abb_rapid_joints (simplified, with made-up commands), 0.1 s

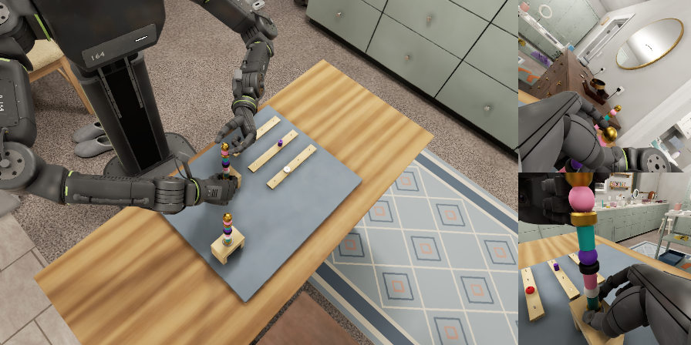R joints 69 28 -89 82 111 -34 6, 510 51 81, -43 50 -75, 75 66 1, 7, tips 23 23 104, 22 48 104, 5 38 52, -8 36 47, -18 35 43. L joints 18 45 -35 122 30 -16 108, 497 58 224, 17 -99 -1, -99 -17 0, 17, tips 13 -19 104, 13 -60 105, 5 -37 62, -9 -34 55, -18 -33 49. Torso joints 752. Base. Camera 873 -192 892, -36 35 -87, 61 79 7
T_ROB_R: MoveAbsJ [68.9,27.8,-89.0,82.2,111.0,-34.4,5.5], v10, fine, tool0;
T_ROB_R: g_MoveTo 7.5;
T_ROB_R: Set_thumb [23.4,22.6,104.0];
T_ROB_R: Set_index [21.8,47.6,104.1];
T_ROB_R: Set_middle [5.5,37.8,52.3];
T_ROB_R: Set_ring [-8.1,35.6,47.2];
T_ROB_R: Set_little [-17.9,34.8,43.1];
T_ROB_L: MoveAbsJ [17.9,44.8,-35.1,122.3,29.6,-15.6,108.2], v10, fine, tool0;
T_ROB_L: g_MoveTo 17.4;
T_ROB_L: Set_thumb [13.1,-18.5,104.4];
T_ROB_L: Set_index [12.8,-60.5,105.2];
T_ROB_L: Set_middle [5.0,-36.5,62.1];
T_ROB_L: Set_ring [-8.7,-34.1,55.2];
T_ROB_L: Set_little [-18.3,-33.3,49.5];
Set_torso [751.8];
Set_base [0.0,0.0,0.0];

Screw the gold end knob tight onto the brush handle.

T_ROB_R: MoveAbsJ [68.3,27.3,-89.5,81.7,110.5,-34.0,5.1], v50, fine, tool0;
T_ROB_R: g_MoveTo 0.0;
T_ROB_R: Set_thumb [15.4,45.2,96.5];
T_ROB_R: Set_index [16.3,31.4,96.7];
T_ROB_R: Set_middle [5.5,37.9,52.3];
T_ROB_R: Set_ring [-8.2,35.7,47.0];
T_ROB_R: Set_little [-17.0,34.0,43.6];
T_ROB_L: MoveAbsJ [17.0,43.6,-34.0,121.9,28.6,-15.8,108.3], v50, fine, tool0;
T_ROB_L: g_MoveTo 17.9;
T_ROB_L: Set_thumb [13.2,-18.4,104.4];
T_ROB_L: Set_index [12.6,-60.9,104.9];
T_ROB_L: Set_middle [4.8,-37.0,61.7];
T_ROB_L: Set_ring [-8.7,-34.1,55.3];
T_ROB_L: Set_little [-17.7,-33.4,48.7];
